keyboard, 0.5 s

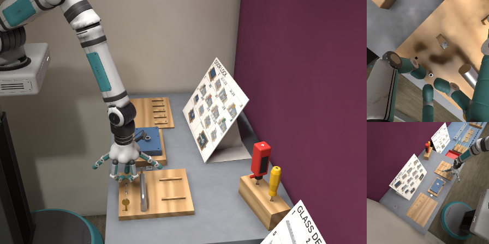R -180 841 1040, 0 100 1, 2 1 -100, 19, tips 0 -18 133, 113 -37 129, 10 14 133, -10 14 133, -113 -36 129. Base. Camera 1713, 1 51 86, 100 -2 0

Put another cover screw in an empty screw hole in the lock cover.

> a2 f8 s8
